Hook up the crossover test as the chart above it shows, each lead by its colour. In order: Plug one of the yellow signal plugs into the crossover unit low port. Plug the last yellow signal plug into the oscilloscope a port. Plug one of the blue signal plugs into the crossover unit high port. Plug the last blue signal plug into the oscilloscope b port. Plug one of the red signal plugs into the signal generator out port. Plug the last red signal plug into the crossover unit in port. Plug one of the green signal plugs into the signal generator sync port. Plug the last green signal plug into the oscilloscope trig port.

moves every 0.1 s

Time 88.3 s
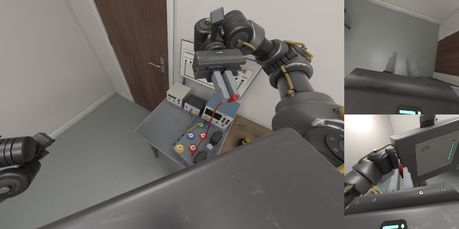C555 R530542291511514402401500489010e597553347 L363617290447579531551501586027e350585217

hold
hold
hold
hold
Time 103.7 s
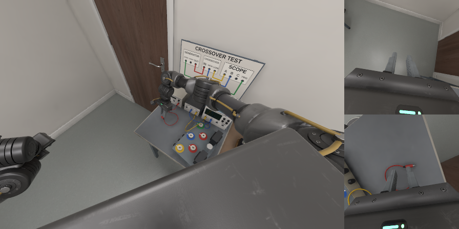C555 R482671370484598486438501579026e537586344 L363617290447579531551501586027e350585217

R497501503499538503500
R497501503500538504500
R497501503500539504500
R498502503500539504500
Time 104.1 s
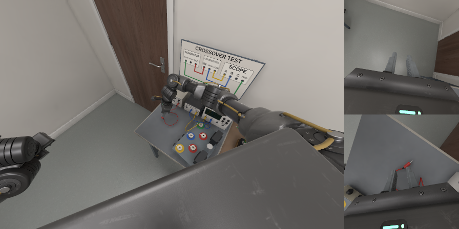C555 R481671372475597497489500599026e548594342 L363617290447579531551501586027e350585217

R498503504500539504500
R498504504501538504500
R498506504502538504500
R498508504502537504500
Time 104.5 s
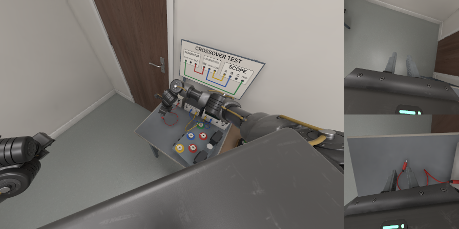C555 R480673373472595513543500590026e554603337 L363617290447579531551501586027e350585217

R498509503502534503500
R498511503502528502500
R499515502502520501500
R500515501501513501500
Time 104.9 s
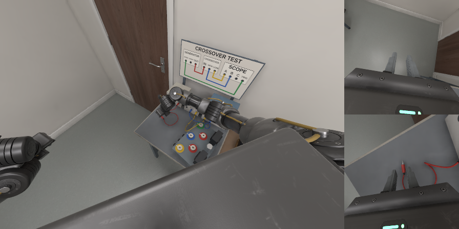C555 R479677375477594526575500566026e553610331 L363617290447579531551501586027e350585217

R500510500501507501500
hold
hold
hold
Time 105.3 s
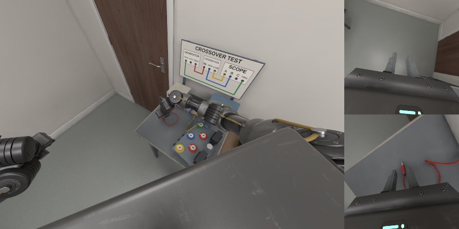C555 R479680375478593529579500561026e553611330 L363617290447579531551501586027e350585217

R502509500500501500500
R503517499500503500500
R503520499500504500500
R501516500500503500500
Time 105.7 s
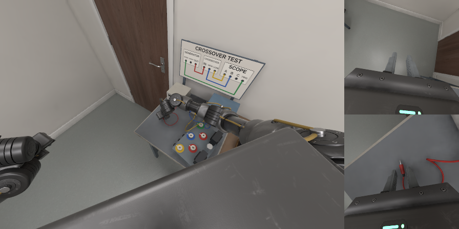C555 R480685375479593529581500558026e553613328 L363617290447579531551501586027e350585217

R501512500
R500507499500500500474
R500503499
hold
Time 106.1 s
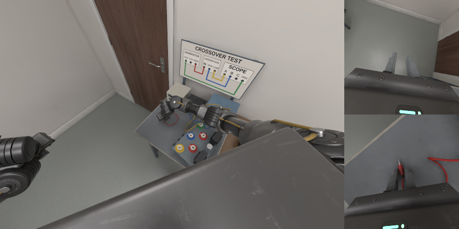C555 R480688375480593530582500557011e553614328 L363617290447579531551501586027e350585217

hold
hold
hold
R501491500
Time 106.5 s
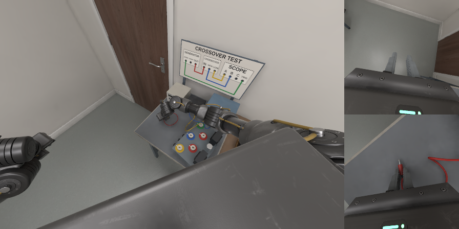C555 R480688375480593529582500557010e553614328 L363617290447579531551501586027e350585217

R502478500500501501500
R505461500501505505500
R511453498502509509500
R519458498505514514500
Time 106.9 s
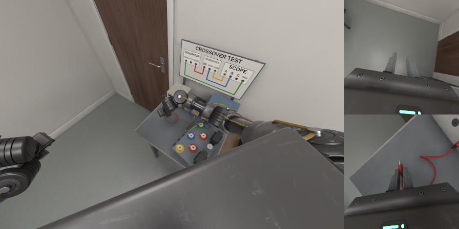C555 R483672374474590534586506550010e559614327 L363617290447579531551501586027e351585217

R526468499508518518500e554511481
R530475501511521517500e557510478
R531477504512523513500
R533479503507527509500
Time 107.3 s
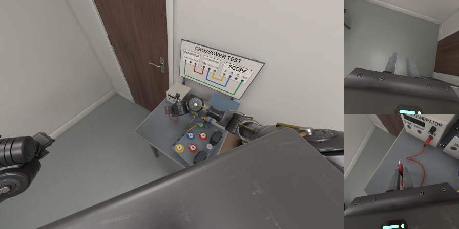C555 R495662375470578554595520524010e579618320 L363617290447579531551501586027e350585217

R533482502500529507500
R532486502495527505500
R530489503493525504500e464529468
R530492505491524504500
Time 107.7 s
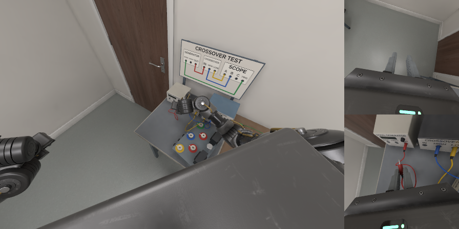C555 R508656376484580558595528486010e576627308 L363617290447579531551501586027e350585217

R533497506490524504500
R535503505489523504500
R533508507490520504500
R528512509492516504500
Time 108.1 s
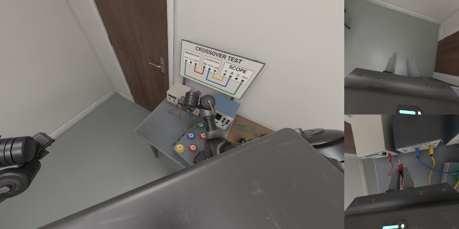C555 R522657380495587548584530454010e554635297 L363617290447579531551501586027e351585218

R521513510495510503500
R512513509498505502500
R505508505
hold
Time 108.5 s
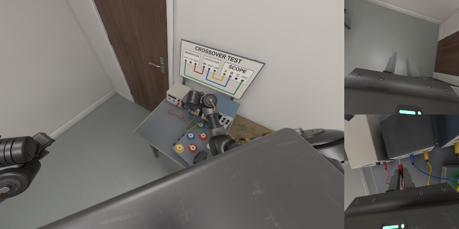C555 R526661382496589546580530448010e559633299 L363617290447579531551501586027e350585217

hold
hold
hold
R497507500499500501500
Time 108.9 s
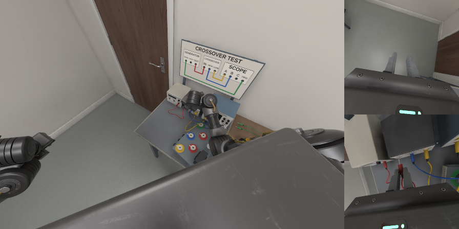C555 R526661382496589546580531448010e559634299 L363617290447579531551501586027e351585217

R492514501497499502500
R492521504495498503500
R492526507495498504500
R494526508
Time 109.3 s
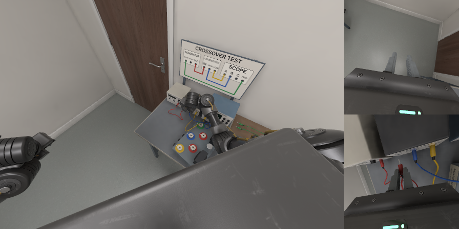C555 R522671384492591540580530447010e564632303 L363617290447579531551501586027e351585217

R496523508
R499517506
R500511504
R499505503
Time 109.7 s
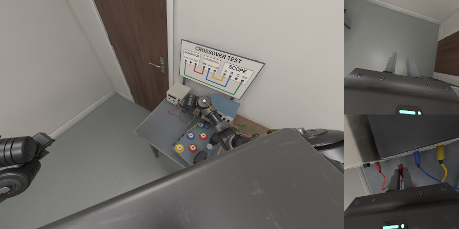C555 R522677387491591540579531448010e570629306 L363617290447579531551501586027e350585217

R500502503501500499500
R501500503503501498500
R503501504504502498500
R504501505504502498500
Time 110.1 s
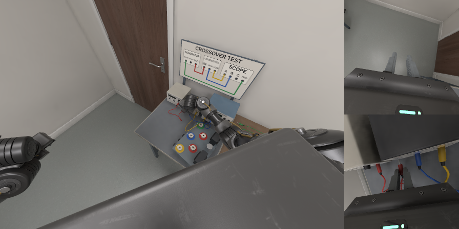C555 R522678388494590544579531447010e573628307 L363617290447579531551501586027e351585217

R503501505503501498500
R502500503502500498500
hold
R500499502
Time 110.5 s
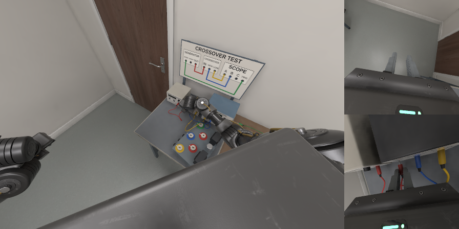C555 R523678389496589546580530448010e575627308 L363617290447579531551501586027e351585217

hold
hold
hold
R503500505
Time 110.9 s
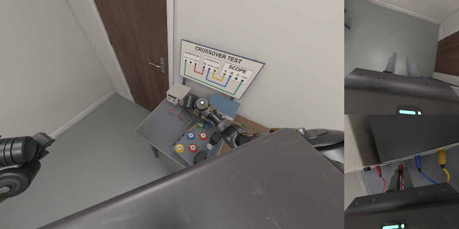C555 R523678389496589546580530448010e575627309 L363617290447579531551501586027e350585217

R506500508
R508500510
R508500511
R508500512503502499500
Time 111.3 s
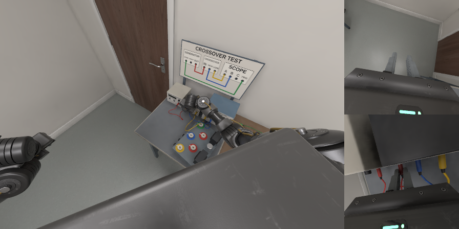C554 R525678392496589545580530448010e576627310 L363617290447579531551501586027e351585218

R507501511504502498500
R506501510504502498500
hold
hold
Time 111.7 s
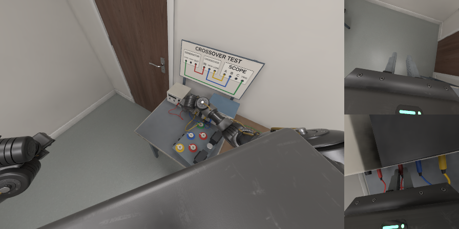C554 R525679392497588547580530448010e577626311 L363617290447579531551501586027e351585218

hold
R504500507500501500500 L502500503
R503500504499500501500
R501500501
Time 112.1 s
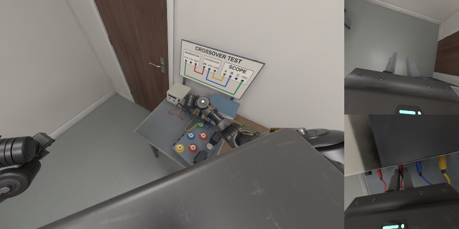C554 R525678391496589546580530448010e576626310 L363617290447579531551501586027e351585218

R500500499
R500500498
hold
R499500498
hold
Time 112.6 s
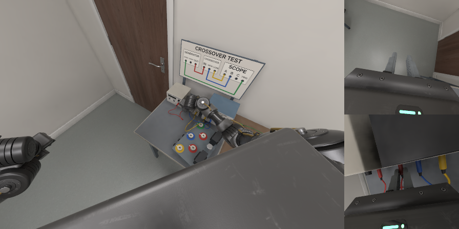C555 R524678391496588547580531448010e576627309 L363617290447579531551501586027e350585217

R499500498499500500516 L500500499
hold
hold
hold
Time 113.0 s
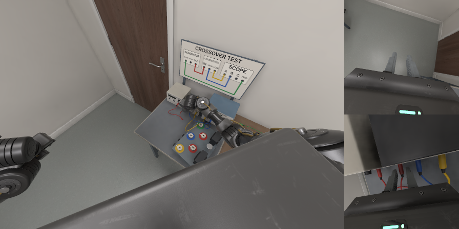C555 R524678391497589546580530448026e576627309 L363617290447579531551501586027e350585217

R500498499
R501488494501499500500e503502496
R502477487503497500500
R512466476506492499500
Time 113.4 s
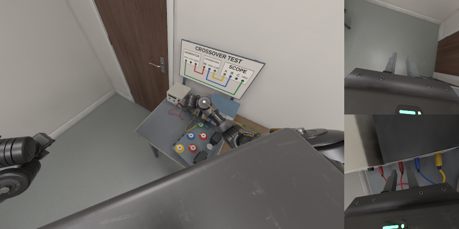C555 R524674388496588548581531450026e577628306 L363617289447579530551501586027e350585217

R522462466509487499500
R533464462511484498500e526512456
R539469461512482498500e543503457
R543475462512481498500e561492454
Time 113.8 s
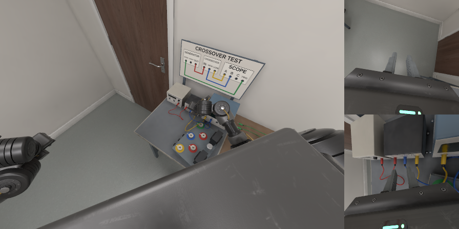C555 R536659374486580558590536473026e588632290 L363617290447579531551501586027e351585217

R544479462512479499500e569484445
R544481462512478499500
R544481463512478500500
R545483463512479500500
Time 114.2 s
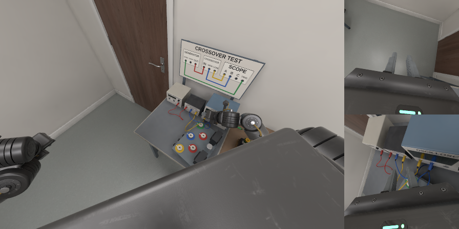C555 R554651358468570564593536507026e614624266 L363617290447579531551501586027e350585217

R548485464512479500500
R551489466510478499500
R553494469508478498500
R556502476503479496500
